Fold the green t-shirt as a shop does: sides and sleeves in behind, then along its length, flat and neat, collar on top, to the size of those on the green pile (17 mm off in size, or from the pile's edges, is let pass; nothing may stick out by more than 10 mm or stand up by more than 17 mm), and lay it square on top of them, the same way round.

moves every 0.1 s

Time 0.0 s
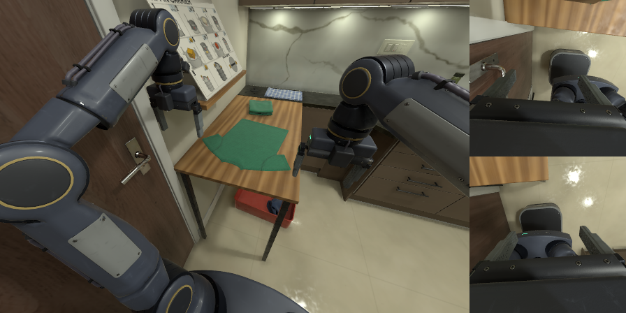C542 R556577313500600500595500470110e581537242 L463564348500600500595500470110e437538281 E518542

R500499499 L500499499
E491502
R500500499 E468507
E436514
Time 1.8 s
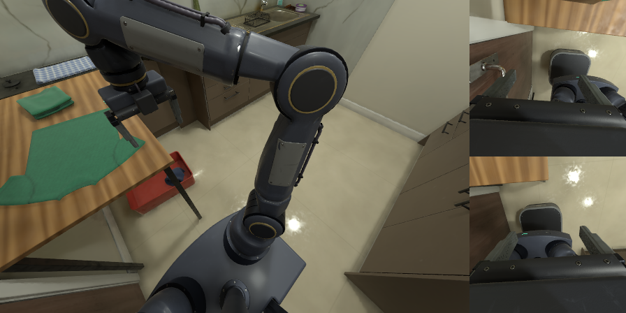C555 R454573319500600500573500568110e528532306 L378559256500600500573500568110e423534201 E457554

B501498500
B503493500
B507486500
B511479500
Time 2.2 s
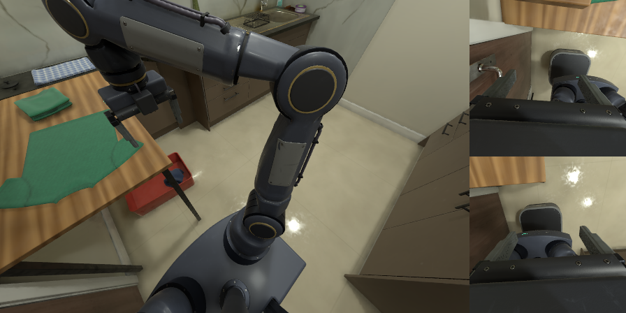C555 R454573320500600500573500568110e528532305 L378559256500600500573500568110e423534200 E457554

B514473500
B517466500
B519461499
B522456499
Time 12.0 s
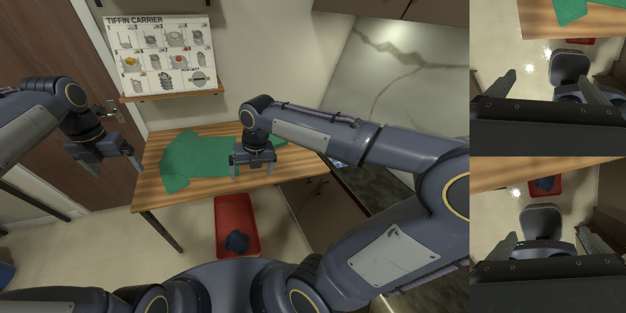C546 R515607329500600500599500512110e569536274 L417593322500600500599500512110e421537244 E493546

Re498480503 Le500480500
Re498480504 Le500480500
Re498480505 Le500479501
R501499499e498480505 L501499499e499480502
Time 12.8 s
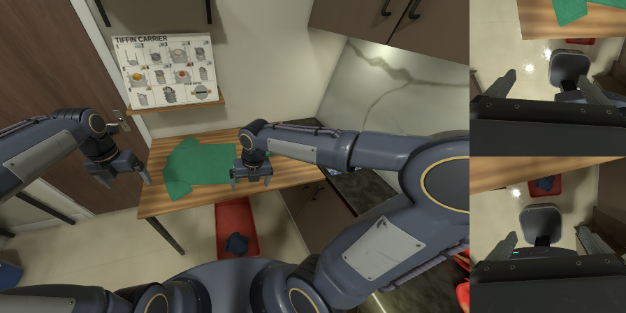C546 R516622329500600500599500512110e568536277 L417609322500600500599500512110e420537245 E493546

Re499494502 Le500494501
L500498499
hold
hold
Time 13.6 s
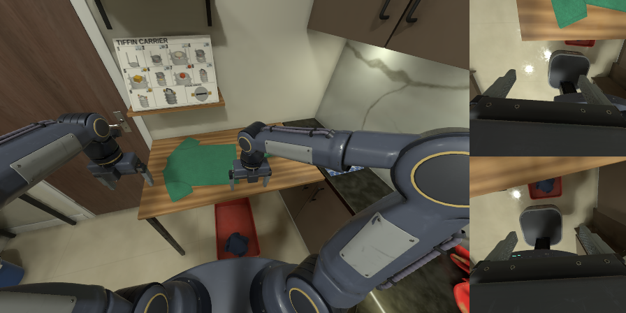C546 R515624331500600502599499512106e566536279 L417612323500600502599500514110e420537246 E493546

R496510514504501501491 L505514508504496502487
R496511515504500501500 L505516509504495501500
R495513516505500501494 L506518510505495501494
R494515518506501501500 L506520512505495502500
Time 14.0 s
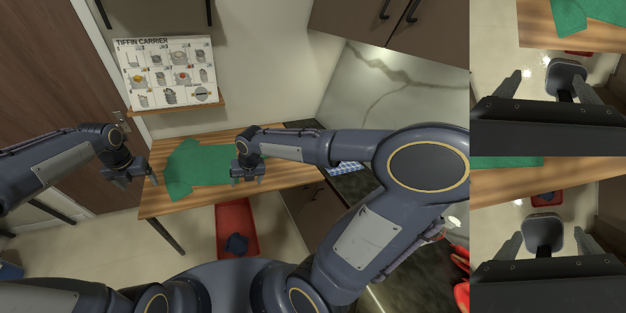C546 R512630338499600508599500511091e563537284 L419619328497600507598502521091e420537249 E493546

R494516519506501500493 L506521512505494502494
R493518521506500500500 L506523513506494502500
R493519522506500501494 L507525514506494502493
R493520522506501501500 L507527514506494502500
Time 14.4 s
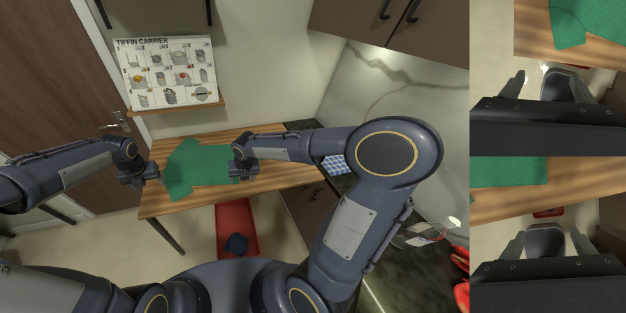C546 R509638347499599516599499510078e558539291 L422630334493599514595503530078e420537255 E493546

R493522522506501501493 L507528514506493502493
R493523521506500501500 L506528514506493502500
R494523521507500501494 L506529513506494502494
R494524521507501501500 L507531513506494502500
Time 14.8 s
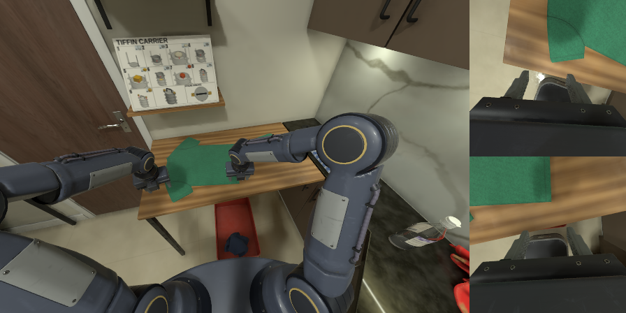C546 R506649357498597525600500510065e551543299 L424643340488597522592503540065e421539265 E493546

R493524521506501501494 L507531513506494502494
R493525521506501500500 L506531513506494502500
R494525520506500500495 L506530512505494502495
R494523518506500501500 L506528511505494502500
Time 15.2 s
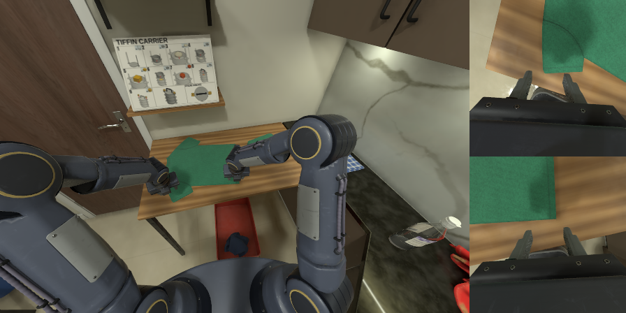C546 R503660366498594533600499508055e542548306 L427657346483594528588502548054e426543279 E493546

R495523517505501501495 L506528511505495502495
R495522516505501501500 L505527510505495502500
R496520515504500501497 L504524509504495502497
R496518512504500500500 L504521507504496501500
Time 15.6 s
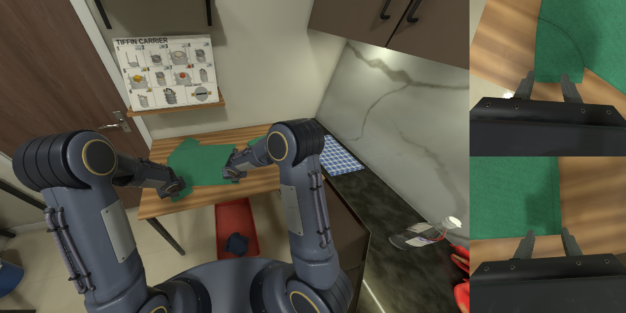C546 R501670374497592539600500508047e532555312 L429669351478592533584501555046e438547292 E493546

R497515510504500500500 L504517506503497501500
R498508505 L502510503502498501500
hold
hold
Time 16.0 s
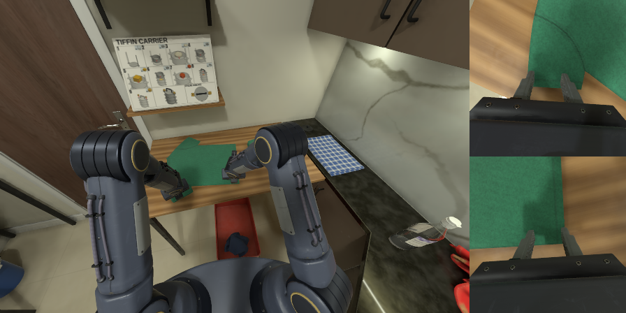C546 R500674377497591542600500508047e527558313 L430674353476591535582500557046e448551298 E493546

hold
hold
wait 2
L501498499
hold
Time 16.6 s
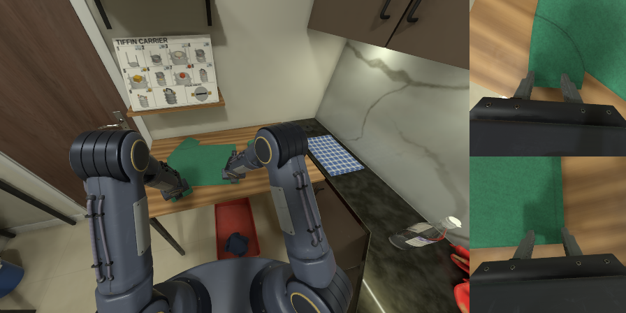C546 R500674377497591542600500508047e527558313 L430674353476591535582500557046e448551297 E493546

L500499498
hold
hold
L500501499
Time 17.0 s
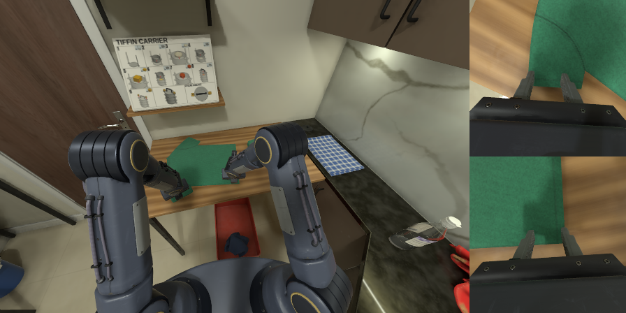C546 R500674377497591542600500508047e527558313 L430674353476591535582500557046e448550297 E493546

R501502498 L500503499
R501504498 L500504500
R501505498 L500505500
R501505499 L499505499
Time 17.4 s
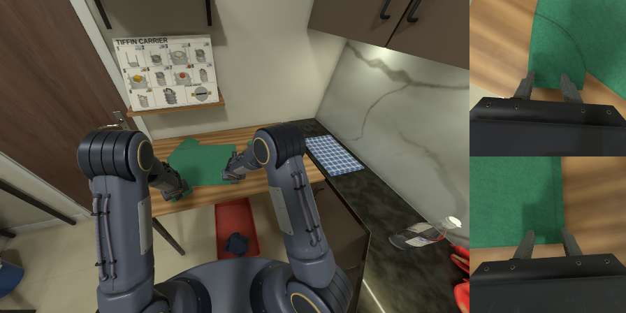C546 R500676376497591542600500508047e526558313 L430676353476591535582500557046e450552299 E493546

R502505499500501500500 L498505499
R502504499 L499505499
R501503498 L500505499
R500503498 L500503499
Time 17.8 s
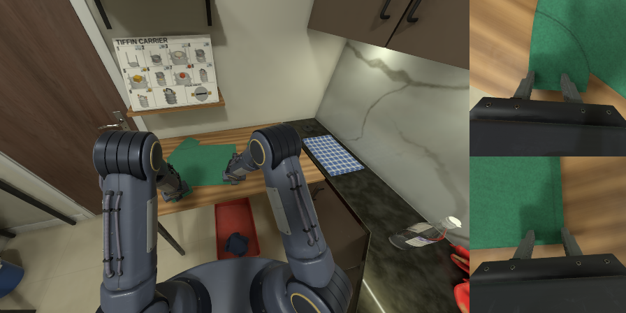C546 R501678376497591542600500507047e524559314 L429678353476591535582500557046e453554301 E493546

R500503499 L500502499
R500502500 L500502499
R501502499 L500503499
R500499499 L500499499
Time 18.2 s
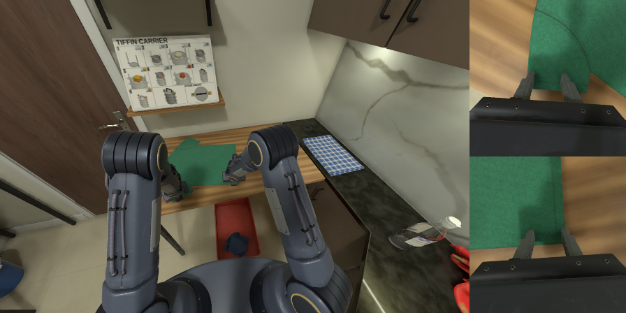C546 R500679376497591542600500507046e523560314 L429679353476591535582500557046e455555302 E493546

R500499499
L500500499
hold
hold
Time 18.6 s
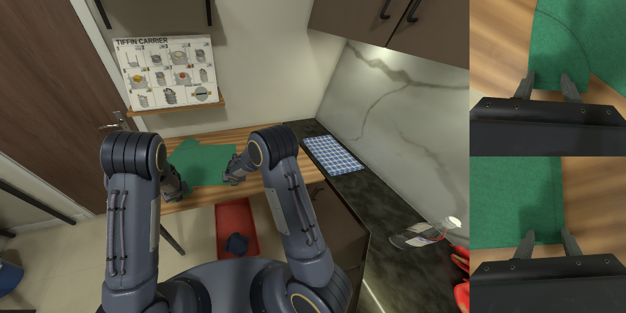C546 R500679376497591542600500507046e523560314 L429679353476591535582500557046e454554302 E493546

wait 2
R501500499
R501501499 L501502499
R501502499 L500503499
R501503499
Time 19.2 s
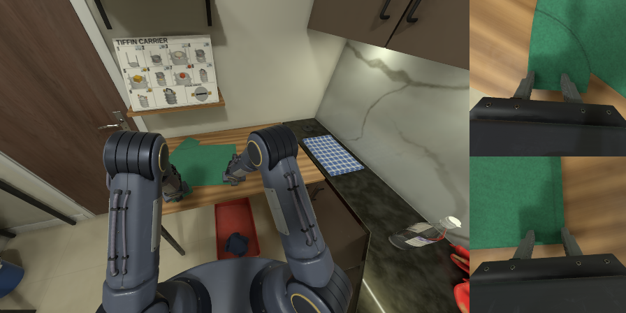C546 R500679376497591542600500507046e523560314 L429679353476590535582500557046e455555302 E493546

L500503499
hold
R501502499
L500502499
hold
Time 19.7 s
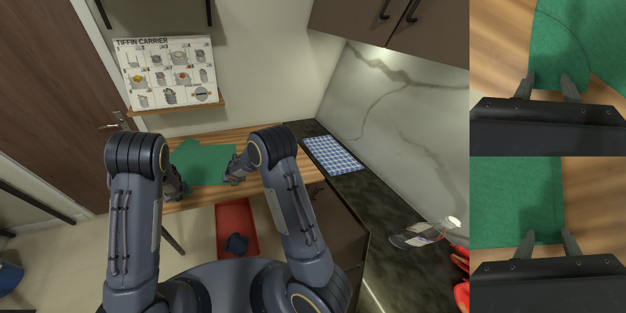C546 R500679377497590542600500507046e523560314 L429679353476590535582500557046e455555302 E493546

hold
hold
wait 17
R501502499500500500494 L501502499499500500494
hold
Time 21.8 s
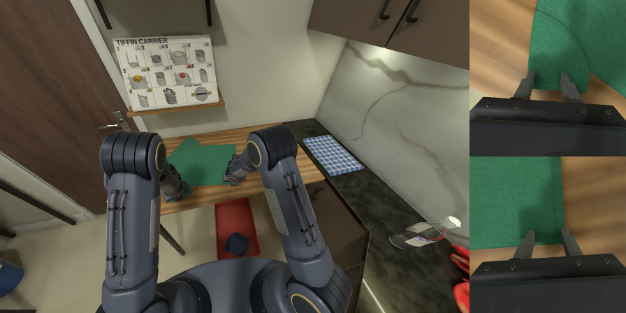C546 R500679376497590543600500507046e523560314 L429679353475591534582500557044e454555302 E493546

L500502499
hold
hold
hold
L500502499500500500500
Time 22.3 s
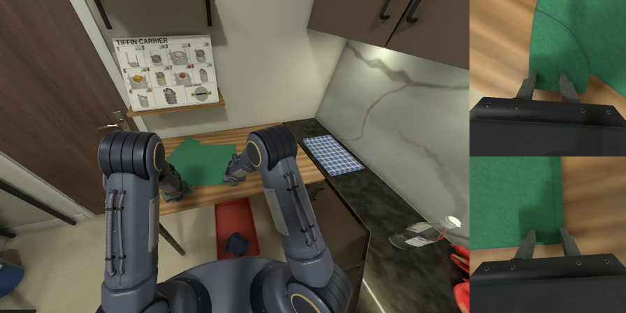C546 R501679377497590543600500507041e522560314 L429679353476591534582500557040e453555302 E493546

R500503499
R500502499499500500496 L500502499500500500496
R499502499
R498502499500500500495 L501502499500500500490
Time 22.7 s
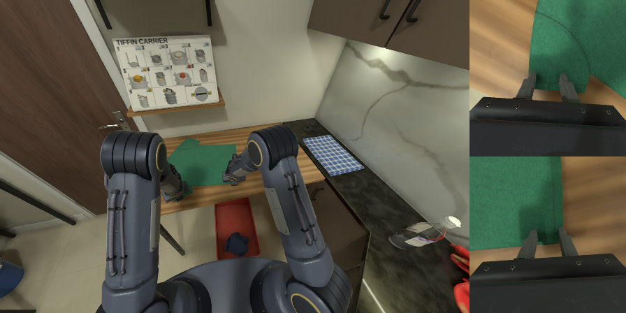C546 R500679377498591542600500507037e523560314 L429679353476591535582500557040e454555302 E493546

L502502500500500500490
R498502499500500500495 L502502500500500500493
R497502499 L502502501
R497502498500500501495 L502502501500500500495
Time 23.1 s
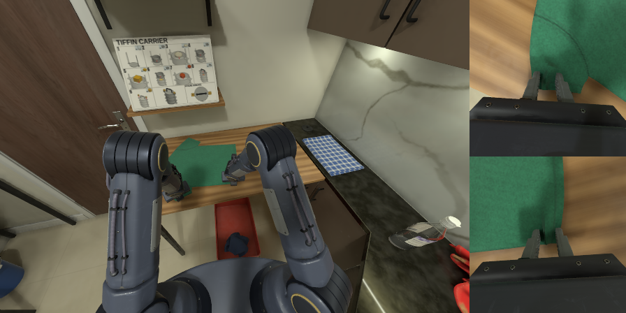C546 R500679377498590542600499507027e522561314 L429679354475590535582500557026e455555302 E493546

R497502498 L503502501
R497502498499500500495 L503502500500500499496
R497503498 L503502501
R497502499500500500496 L502502501499500500494
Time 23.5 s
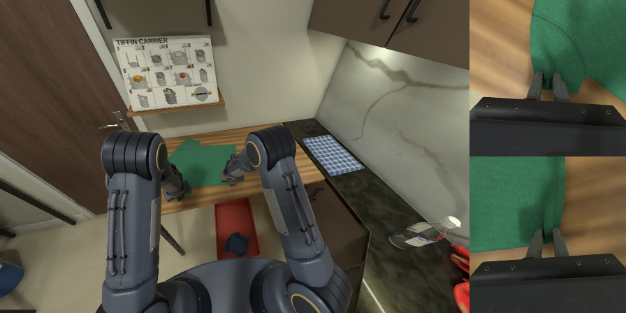C546 R499679376498591542600500507018e522561314 L430679354476591535582500557018e454555302 E493546

R497502499
R497503499500499500496 L502502500500500500497
R497502498 L503502501
R497502498499500501497 L503502501500500500497
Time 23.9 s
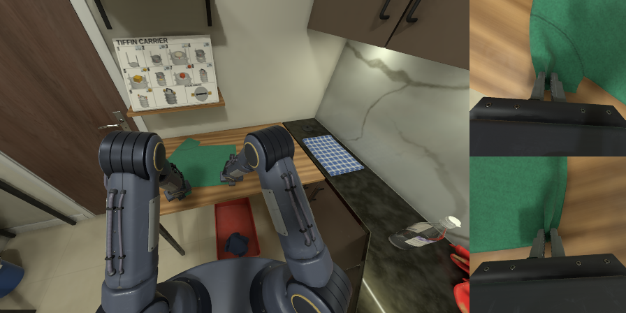C546 R497679376497590543600499507010e521561314 L431679355475591535582500558009e453555303 E493546

L502502501
R498503499500500500500 L502502501
R497503499 L502502501
R496502498 L502502501
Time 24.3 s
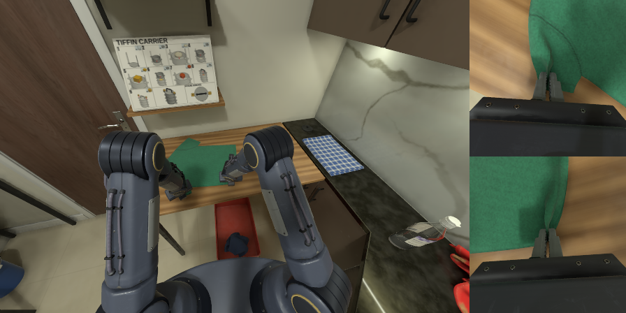C546 R496679376497590542600500507005e521561314 L432679355475591534582500558005e453555303 E493546

R497502498 L503502501
R497502499 L503502501
hold
R499503499
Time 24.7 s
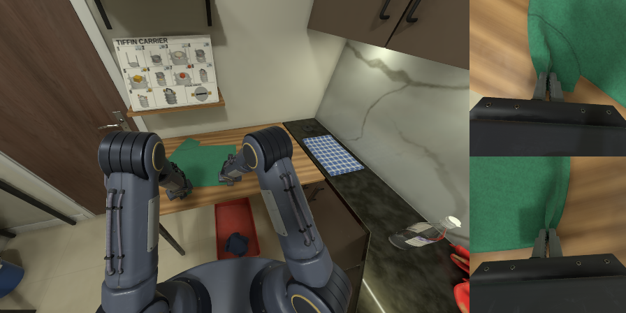C546 R495679376497590542600500507005e520561314 L433679356475591534582500558005e453555303 E493546

hold
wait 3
Le488501502
Le479501502
Le476502501
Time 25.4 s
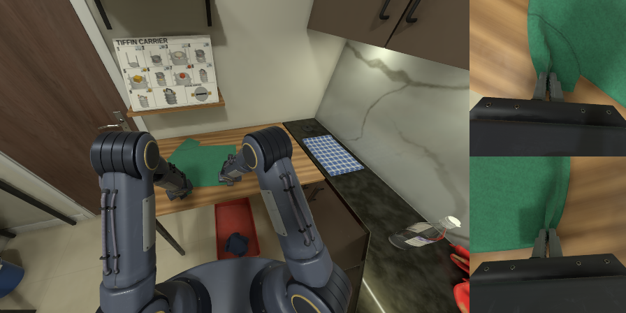C546 R495679376497590542600500507005e520561314 L433679356475591534582500558005e449555303 E493546

Le474503501
Le473504501
R500501499 L501501500e479503500
R500499498 L501498500
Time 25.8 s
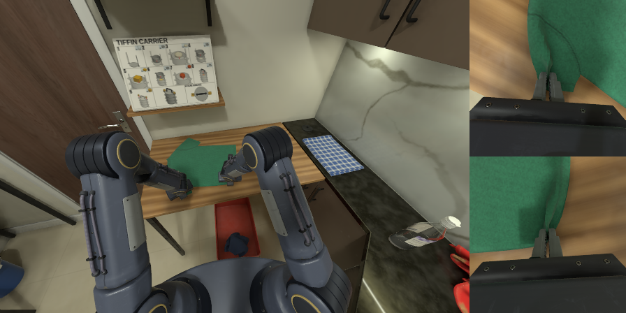C546 R496679376497591542600500507005e520561314 L433679356475591534582500558005e438555302 E493546

R500497498500500500495 L500496499
R500495498 L501495498
R501495498 L502496497
R502497497 L503497496
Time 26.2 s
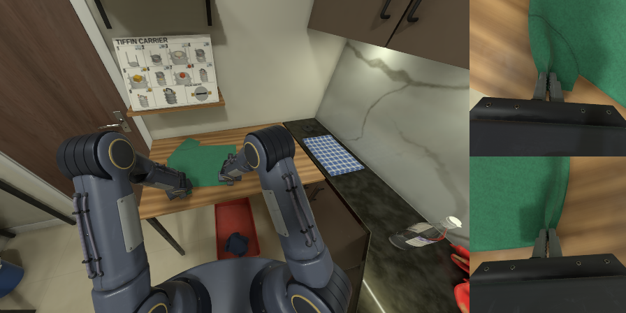C546 R496678376497591542600500507004e521560313 L433678355476591534582500558005e437554301 E493546

R503498496500499500500 L503498494
R503499495 L504499493500499500500
R504499494500499500500 L505499492
R504499493500499500500 L505500491500499500500
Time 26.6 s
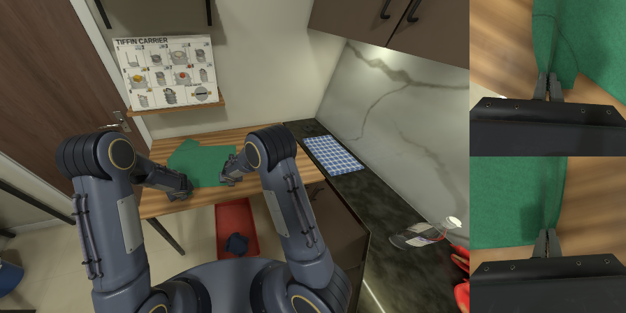C546 R497677374497591542600500508004e521559312 L435677352475591534581500558005e439553300 E493546

R505499493500498500500 L505500490500498500500
R505500493 L505499490
R505500493500499500500 L506499489500498500500
R505500492500499500500 L506500489
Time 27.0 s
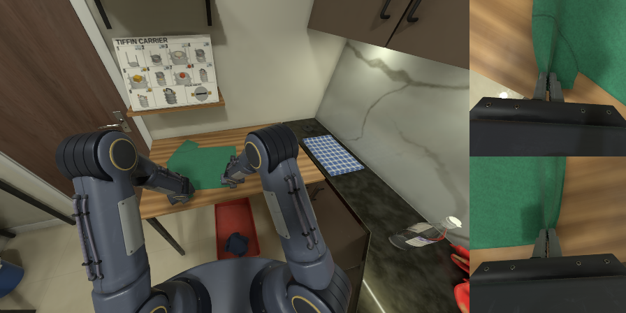C546 R499677371496591542599500510004e521557310 L437677348475591533580500561005e441552299 E493546

R505499492500498500500 L506500489500499500500
R505499491500498500500 L506500488500498500500
R505500491500498500500 L507499487500498500500
R506500491 L507499487500498500500
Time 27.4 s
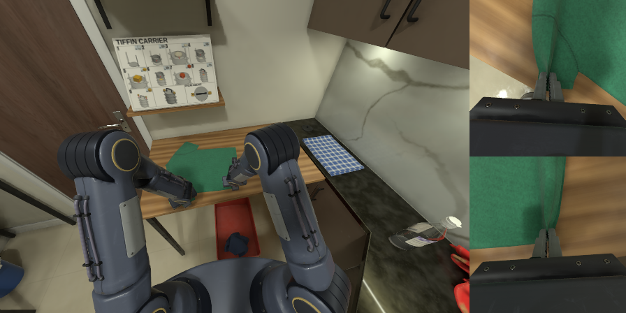C546 R501677368495591542599500513004e521556308 L439677344474591533578500562005e443551298 E493546

R506500492500498500500 L507500488
R506500491500498500500 L507500487500498500500
R506499491500498500500 L508500487
R505499490500498500500 L507499487500498500500
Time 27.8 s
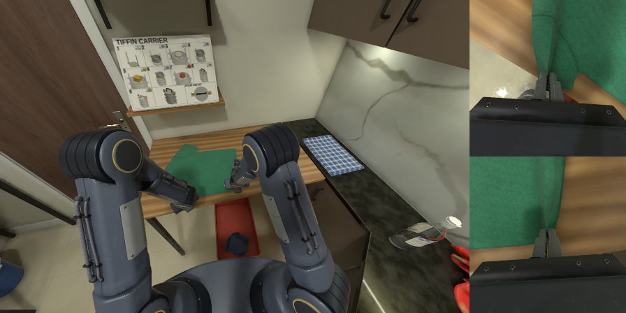C546 R503677364494591541599500516004e520554306 L442677339473591532577500564005e445550297 E493546

R505499491 L507500487500498500500
R505500491500498500500 L507500487500498500500
R506500491 L507500487
R506499491500498500500 L508499487500498500500
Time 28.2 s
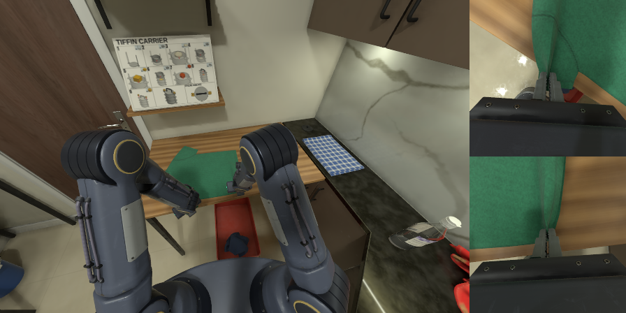C546 R505677361492591541598500518004e518553303 L445677333472591531575500566005e447549296 E493546

R505499491 L508499487
R505500491500498500500 L507500487500498500500
R505500491500498500500 L506500488500498500500
R505500491500498500500 L506500488500498500500
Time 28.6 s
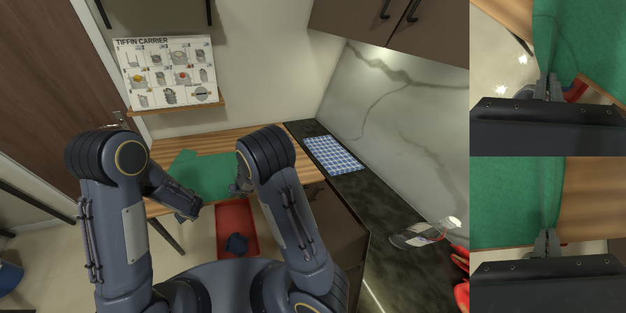C546 R508677357491591541598500521004e516553301 L448677328471591531573500569005e449549295 E493546

R504499492 L506499488
R505499492500498500500 L506499488500499500500
R504500492 L506500489500498500500
R504500492500498500500 L506500490
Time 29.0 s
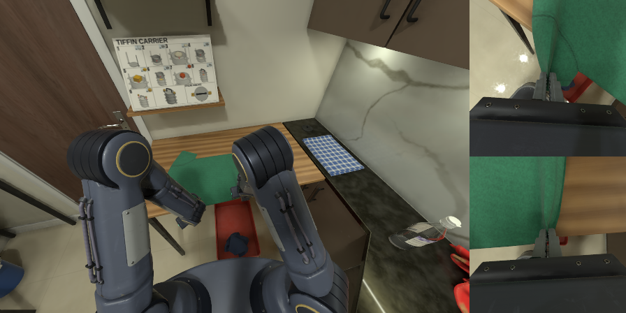C546 R509677354490591541597500523004e514552299 L451677324471591530571500570005e451548295 E493546

R504499493 L506500490500499500500
R504499494500499500500e491501495 L505500490500498500500
R503500494501499500500e490502495 L505500491
R503500494e494501497 L504499492500499500500
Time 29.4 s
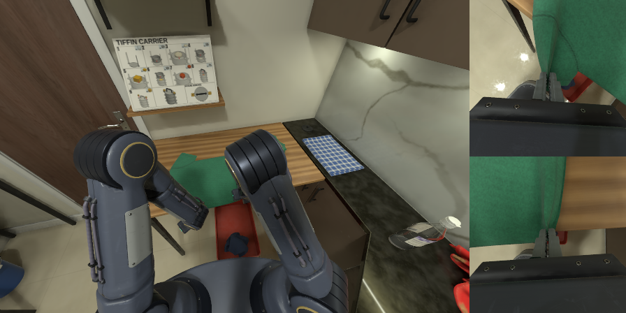C546 R511677352489591541597500525004e511553297 L453677320470591530570500572005e453548295 E493546

R503500494500499500500e497501498 L504499492500499500500
R503500494500498500500e498500498 L504500493
R502499496e499500499 L503500495
L501499497
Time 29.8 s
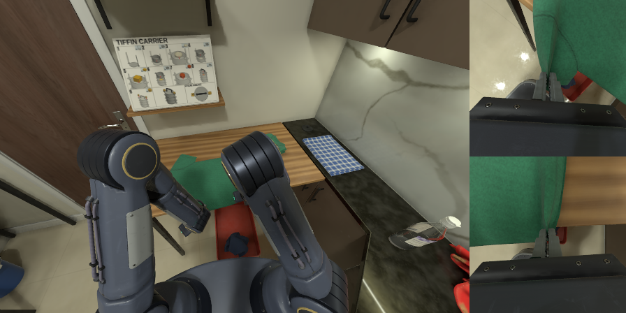C546 R512677350489590541596500527004e510553295 L454677317470591529569500572005e454548294 E493546

hold
hold
hold
L500500500500499500500
R500499499498500500500 L500497500499500500500
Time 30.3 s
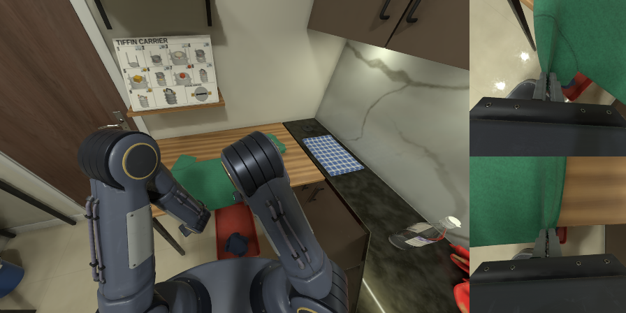C546 R512678350489591541596500527004e510553295 L454677317470591529569500573005e454548295 E493546

R500498499497500499500 L500493501498502499500
R500497499496500499500 L500489502498503498500
R499495500495500499500 L499488503498504497500
R500494501495500499500 L499487503497505497500
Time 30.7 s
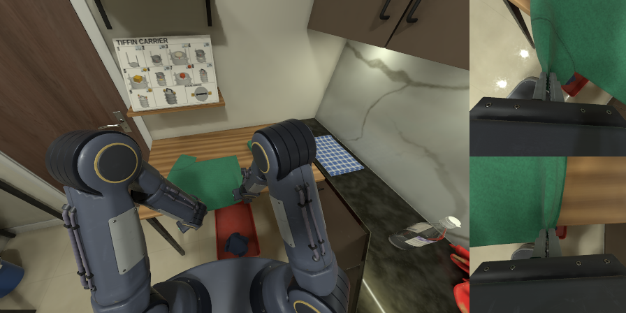C546 R511676350490593535596500526004e524549301 L454673319474593527572500569004e449545290 E493546

R500493503496500499500e557499520 L499486505496505497500
R500492503496500499500 L499485506496506497500
R500491504495500499500 L498484507496506496500
R499492503494500499500 L497484508496506496500
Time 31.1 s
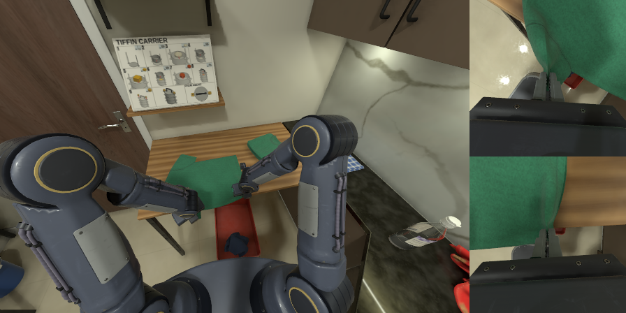C546 R511673352492596528597500526004e544549308 L453666322481595523578500563004e439542283 E493546

R498492504493500498500 L497484510495507497500
R498493505493499498500 L497484511495507497500
R498493505493499498500 L497484513495507496500
R498493506494500498500 L496485514494507496500
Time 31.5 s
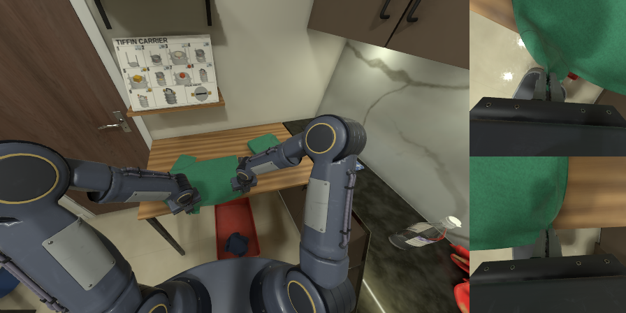C546 R510669354495598518596500527004e553552311 L452659327489598517584500554004e429541278 E493546

R498493506493500498500 L496486515494508497500
R498494507493500498500 L495487517494508497500
R498495508493500499500 L495488518494508497500
R497495508493500498500 L495489519494508497500
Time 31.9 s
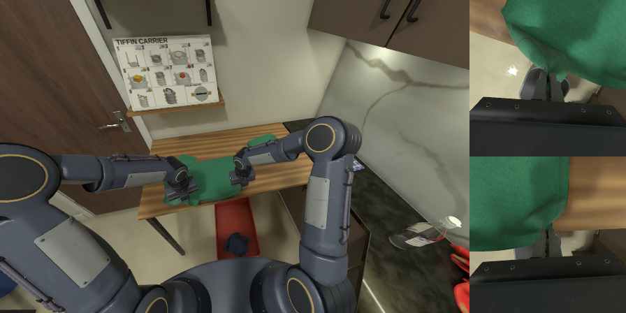C546 R510667358498600507596500527004e555555315 L450654335495599509590501544004e423543278 E493546

R498496509493500498500 L495491520494508497500
R497497509493500498500 L494494520494508497500
R498497509492500498500 L494495521493509497500
R497498509492500498500 L494497522493509498500
